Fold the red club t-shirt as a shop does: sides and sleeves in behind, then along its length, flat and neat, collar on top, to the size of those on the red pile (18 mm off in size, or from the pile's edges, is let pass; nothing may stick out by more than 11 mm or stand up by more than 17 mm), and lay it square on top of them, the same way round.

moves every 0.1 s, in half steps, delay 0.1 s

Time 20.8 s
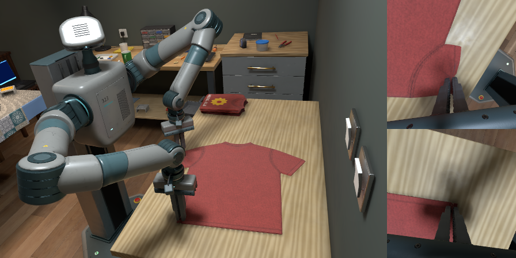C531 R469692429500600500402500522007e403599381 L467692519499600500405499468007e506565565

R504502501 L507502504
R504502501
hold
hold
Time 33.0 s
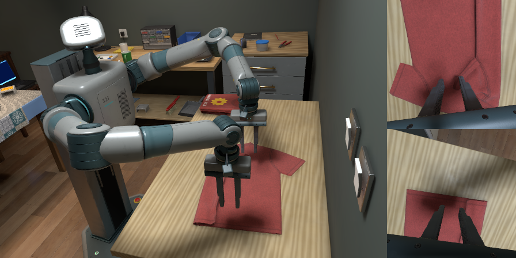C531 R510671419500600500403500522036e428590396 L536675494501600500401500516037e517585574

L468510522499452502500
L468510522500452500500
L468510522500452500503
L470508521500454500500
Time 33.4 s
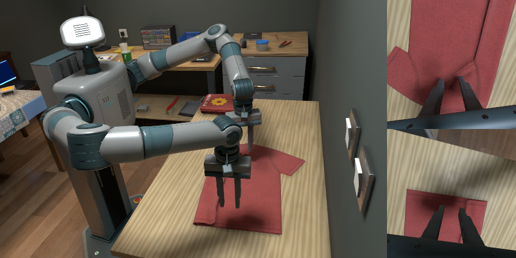C531 R510671419500600500403500522036e429590396 L532677497500600500401500490037e517582577

L470510521500456500500
L471508519500458500500
L473508518500458500500
L473508518500460500500
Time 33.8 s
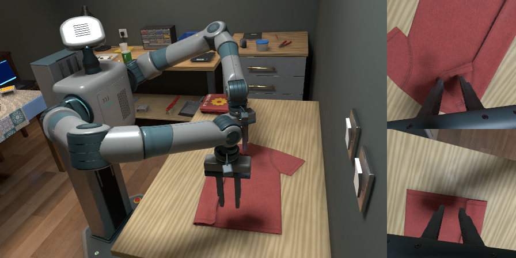C531 R510671419500600500403500522036e429590396 L527679500500600500406500466040e516580579

L475506517500464500500
L477506516499466502500
L478506514499470502500
L482506512500472500500e497492498
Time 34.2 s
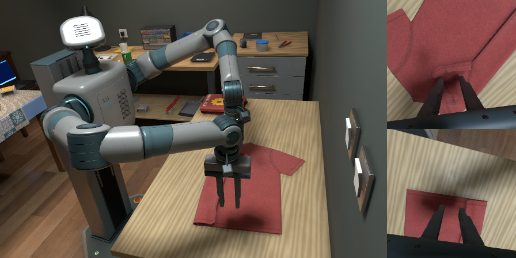C531 R510671419500600500403500522036e429590396 L524680502500600500415500448040e516578580

L483506511500476500500e496492495
L488512507
L493520503
L497530501
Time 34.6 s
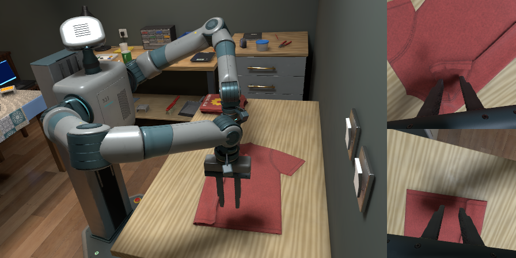C531 R510671419500600500403500522036e429591396 L522682504500600500421500438040e515576581

L500536500
L501536498
L502532497
L506522494
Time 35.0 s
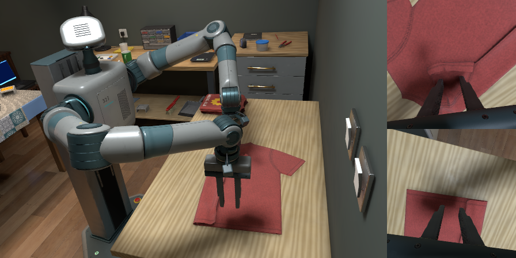C531 R510671419500600500403500522036e429591396 L522687503500600500422500438040e516579579

L509510489
L513502484
L514500483
R499498502 L515500481
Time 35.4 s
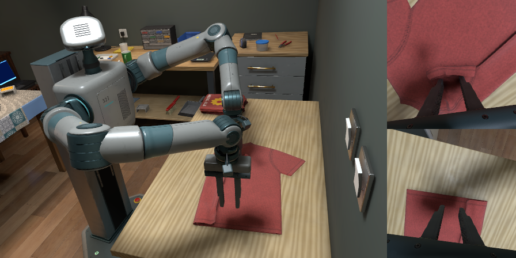C531 R510671419500600500403500522036e429590396 L523689501500600500422500438040e517582577

L515500481500500500500
L515498481
L516496484
L516496484
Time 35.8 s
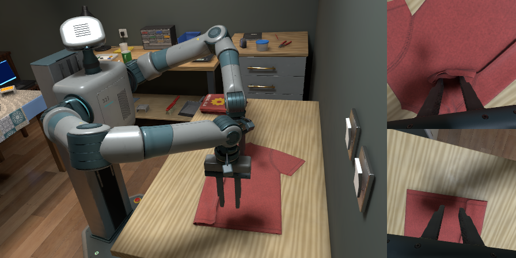C531 R510671419500600500403500522036e429591396 L526690498500600500422500438040e517583574

L514498483
L515498481
L515500481
L517500482
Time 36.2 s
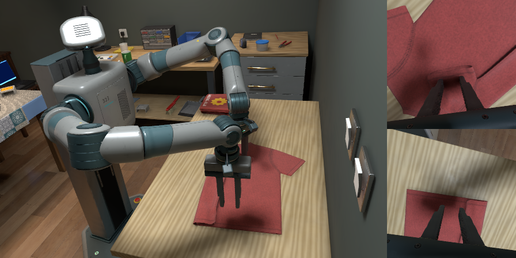C531 R510671419500600500403500522036e429591396 L528690495500600500422500438040e517585572

L516500484
L516498484
L514498483
L515498481
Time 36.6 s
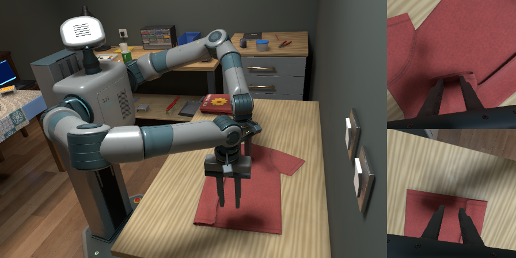C531 R510671419500600500403500522036e429591396 L531690492500600500422500438040e517586569

L515500481
L515500481
L514500483
L514498483
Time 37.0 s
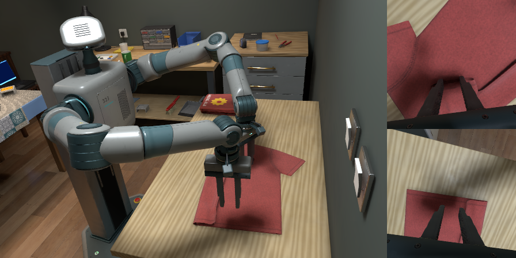C531 R510671419500600500403500522036e429590396 L533690489500600500422500438040e517588566

L516498484
L513490487
L509480489
L508466491
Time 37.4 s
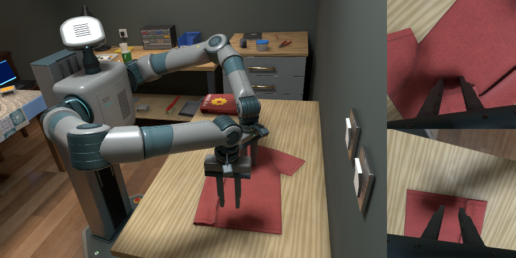C531 R510671419500600500403500522036e429590396 L536689486500600500422500438040e516590563

L506456492
L508452491e492482487
L507450490
L507454493
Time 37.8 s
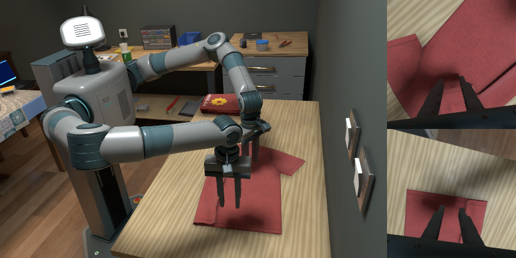C531 R510671419500600500403500522036e429590396 L537683484500600500422500438040e515588563

L504462493
L504474498
hold
hold
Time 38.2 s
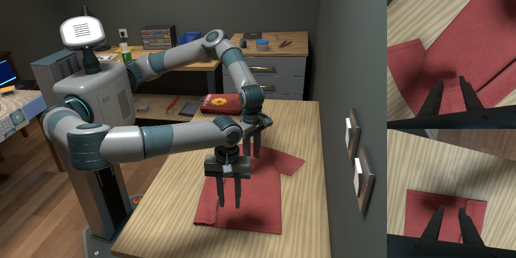C531 R510671419500600500403500522036e429590396 L538678483500600500422500438040e514585561

L499496502
hold
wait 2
B501500500
B507500500
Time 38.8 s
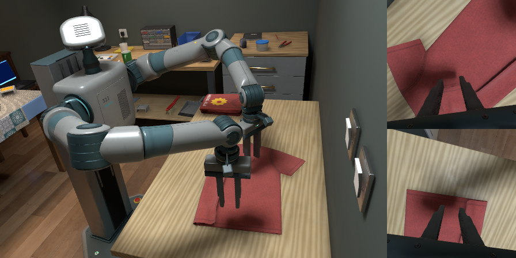C531 R510671419500600500403500522036e429590396 L538677483500600500422500438040e514584561

B519500500
B529500501
B533500501
B529500501
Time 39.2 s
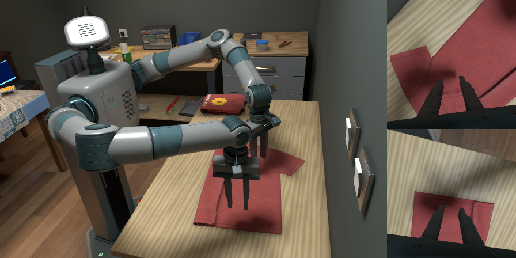C531 R518671416500600500402500522036e435591394 L546677480500600500422500438040e520585559

B519500500
hold
hold
hold
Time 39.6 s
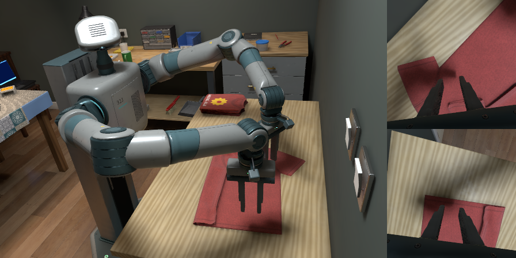C531 R525671413500600500402500522036e443590390 L553678477500600500422500438040e528584556

hold
hold
hold
hold
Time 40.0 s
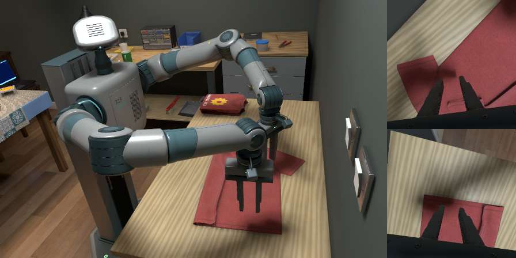C531 R525671413500600500402500522036e443591390 L552678477500600500422500438040e528584556

hold
L498496503
hold
hold
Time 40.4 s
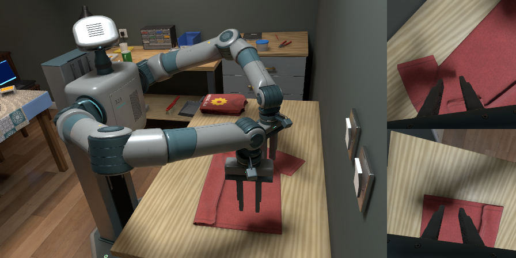C531 R524671414500600500402500522036e443590390 L552677477500600500422500438040e528584556

R502500501 L504500505500506500500
R503502502 L508500506500514500500
R508504503 L513500509500522500500
R511506502 L519502511500526500500
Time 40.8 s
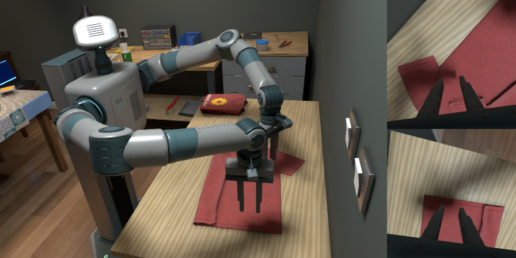C531 R525671413500600500402500522036e443591390 L553678478500600500419500441040e528585556

R513506502 L521504512500530500500
R514508500 L524504511500532500497
R516508501 L526504512498536499500
R517510499500500500497 L527504513498538499500
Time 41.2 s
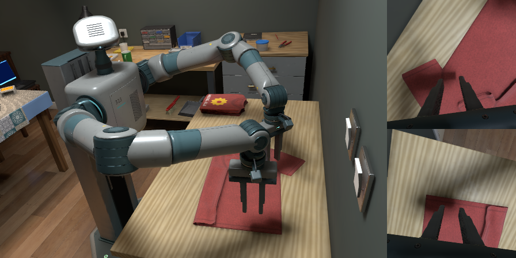C531 R527673413500600500402500522036e445592391 L557678479500600500411500455037e529587557

R517510499 L529506514500540500500
R519512501 L532506517500542500500
R519512501 L532506517500544500500
R519512501 L534506518500546500500
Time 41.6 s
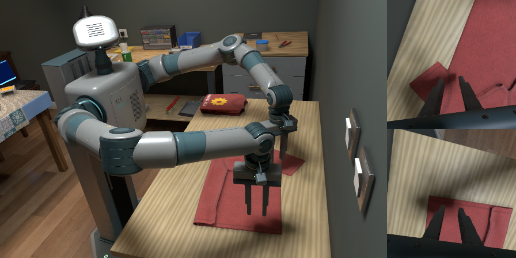C531 R530675413500600501402500522033e447593393 L561680481500600500403500475037e530590558

R520512499 L534506518500546500497
R520514499 L535506516500548500500
R522514500 L535506516498548499500
R522514500 L537506517498548499500
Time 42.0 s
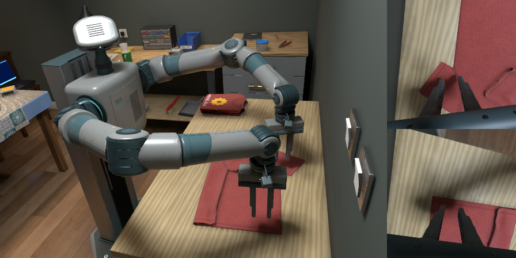C531 R533677412500600501402500522033e450595395 L567681483499600500400499501034e532594559

R522512500 L537508517500548500500
R522512500 L535508516501548498500
R519514501 L533506515501546498500
R519514501498500499497 L532504517501544498497
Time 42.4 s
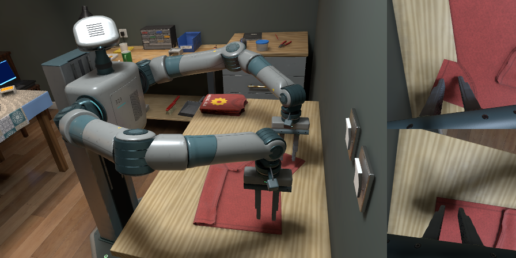C531 R537680412500600501402500522033e453597397 L573682485500600500404500527034e532598559

R517512499498500499497 L532506517500542500500
R519510501 L531506515500542500500
R517510499 L527506513498540499500
R516510501 L526504512498538499500
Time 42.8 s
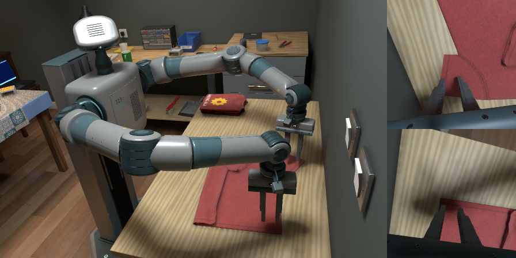C531 R540682412500600500402500522030e456599399 L579683487500600500412500548031e533601558

R513508499 L524504514500534500500
R512508501 L523504513500530500500
R512506501 L519502511500528500500
R509506501 L516502508501524498500
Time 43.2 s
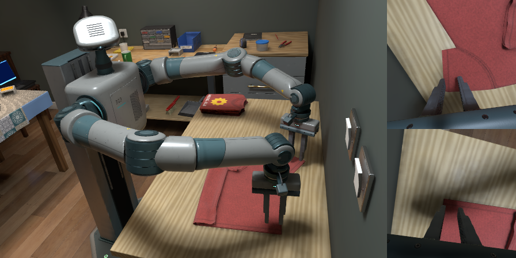C531 R543684411500600500402500522030e458601401 L583684489499600500423500564031e533604557

R507502500 L510500507
hold
L501498503500504500500
hold
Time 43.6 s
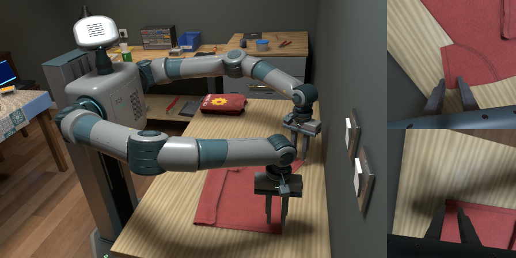C531 R544685411500600500402500522030e460602402 L585685489500600500429500570031e533605557

hold
hold
R498504503 L496504502
R496510502 L498510503
R496518502 L498518503
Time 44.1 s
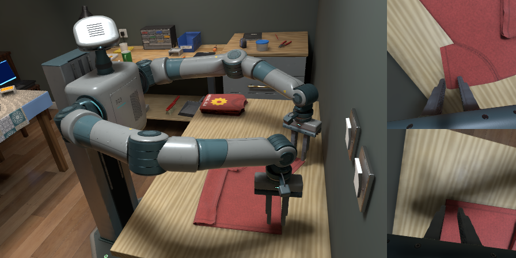C531 R544685411500600500402500522030e460602402 L585685489500600500429500571031e533605556

R497522501 L499522502
R499524502 L497524501
R499524502 L497526501
R499522502 L497524501
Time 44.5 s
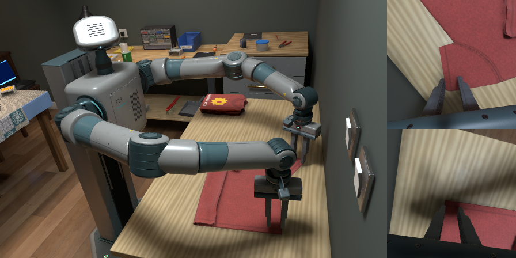C531 R544688411500600500402500522030e460604402 L585688489500600500429499571031e533607556

R499520502 L498520503
L498512503
L498506503498500499497
R496502502 L495504504498500499508
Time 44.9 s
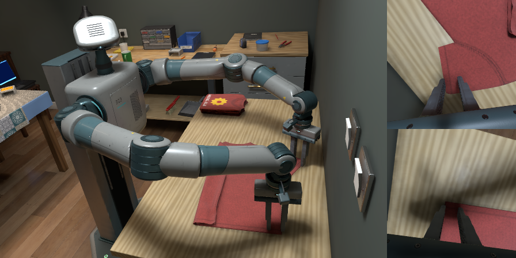C531 R544692411500600500402500522030e460606402 L585691489500600500429500571031e533609556

R493502503500502500494 L494504506500500500496
hold
R492502502500500500497 L493504507500500500495e501500496
R492502502
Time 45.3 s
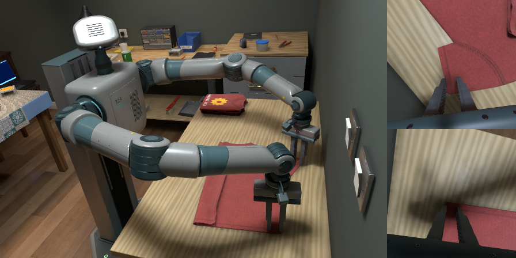C531 R544692411500600500403500523024e460606402 L584692489500600500429500571025e533609557

R492502502500500500495 L493504507500500500496
R491502503 L492504509
R491502503500500500497 L493504507502500501496
R491502503 L492504509
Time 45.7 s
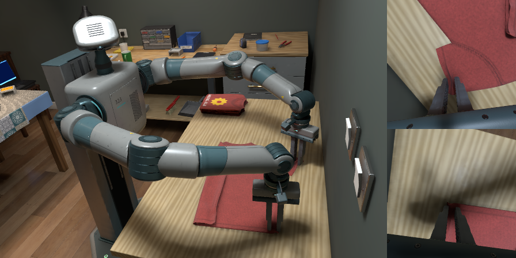C531 R543692412500600500403500522016e460606401 L584692490501600500429501571017e533607558

R491502503500500500496 L493504507500500500497
R491502503 L492504509
R491502503 L492504509
hold
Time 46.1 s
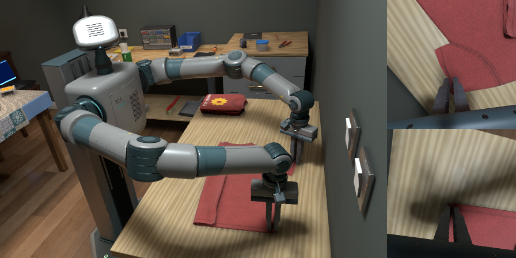C531 R542692412500600500403500522009e459606400 L583692491501600500429501571010e534607559

hold
hold
R497502501500500500497 L497504505502498501495
hold
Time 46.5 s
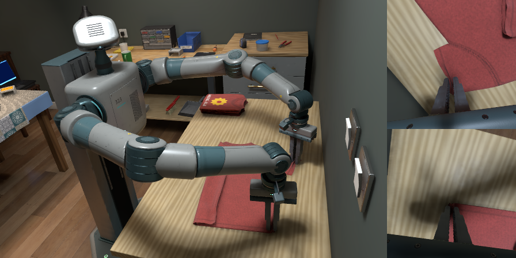C531 R541692412500600500403500522009e458605400 L583692491501600499429501571010e534606560

R497502501
hold
hold
R497502501500500500490 L498504503499500502490
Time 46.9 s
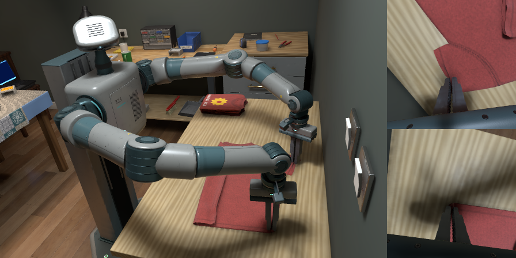C531 R541692412500600500403500522005e458605400 L583692491501600500429500570005e534606560

hold
hold
hold
hold
hold
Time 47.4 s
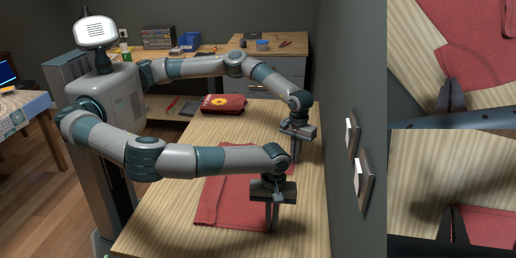C531 R541692412500600500403500523004e458605400 L583691491500600499429500570004e534607560

R497496501 L495488504503500499500
R496490502499500497500 L492474504504498498500
R496486502 L491464503505496496500
R494482501499500494500 L488460504504494493500
R493482503499500494500 L485460504504494493500
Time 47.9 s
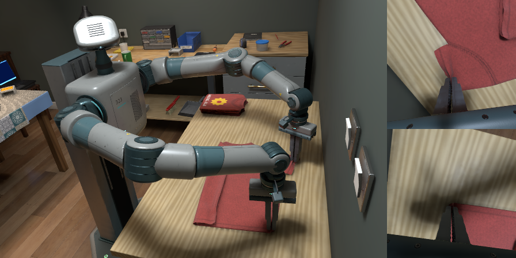C531 R541691412501600500403501522004e457605399 L582688492501600501428500570004e534604561

R493482503497500493500 L484460506507494493500
R492484504497500493500e490486493 L482460505507492493500
R491484503498500492500e489486491 L479458506508490491500
R489484502500500493500 L475456505508488491500
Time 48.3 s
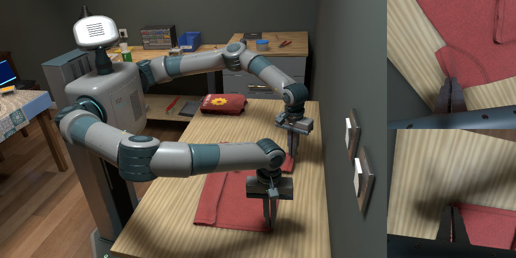C531 R540688412505600498403505522004e455602397 L580682492505600505426501567004e533599562

R488482504500500493500 L471454507508488491500
R488482504498500492500 L467452509509486489500
R486482503498500492500 L465452510509484489500
R483482503498500492500 L459452511511482488500
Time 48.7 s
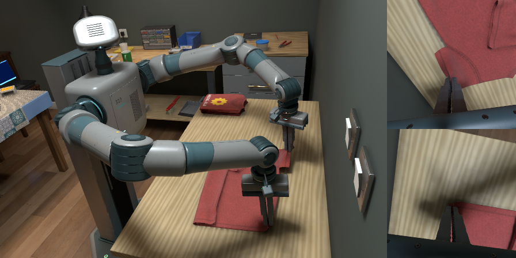C531 R538686413509600498403509522004e451600395 L575676493511599510421503562004e532592562

R482482505499500490500 L456452509509480487500
R481484507499500490500 L452454511509478487500
R479484506499500490500 L448456513509476487500
R479484506497500491500 L445460514507474486500e479448491
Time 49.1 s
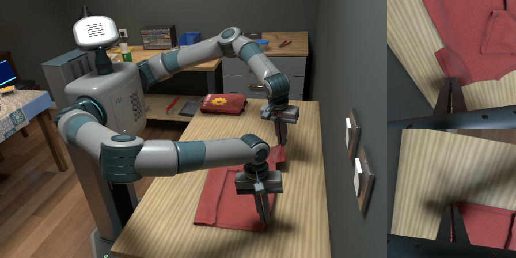C531 R536684413514599497404515522004e447598391 L569668495517597516416506553004e530584563

R478484504497500491500 L442464515506474484500e479450491
R477486506497500491500 L438466514504472483500
R475488505498500489500 L435472515502472482500
R474490507498500489500 L434478516502472482500
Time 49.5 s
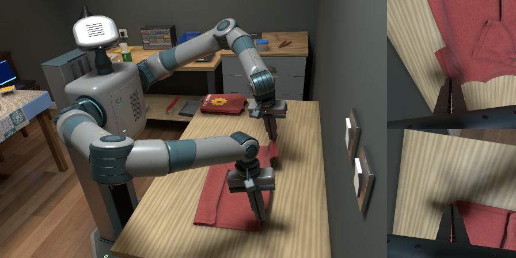C531 R533682414520598495405520522004e442595388 L560663497523595521410512541004e527575563

R474492507498500489500 L431484517499470483500
R474494507498500489500 L431490517498470482500
R474496509498500489500 L431496517495470482500
R474500507498500489500 L431502517492470483500
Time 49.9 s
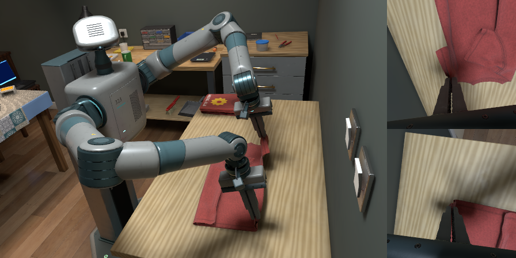C531 R529681415526596494406526522004e437594385 L550661499529593524406522526004e523569562

R476500508498500489500 L434508516489472483500
R476502508498500489500 L437514516488472485500
R476504508498500489500e477500487 L437520516488474485500e488482489
R478506507499500490500 L440524515487474487500
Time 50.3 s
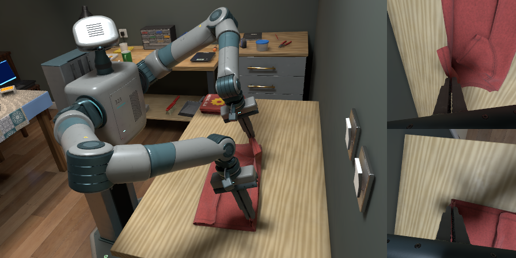C531 R525681415531595493408532521004e432595382 L540662501533591524406532510004e521564562

R479508506499500490500 L442528515486476486500
R479508506499500490500 L446532512486478486500
R481510507497500491500 L449536512486480488500
R481510507497500491500 L455536511486480488500
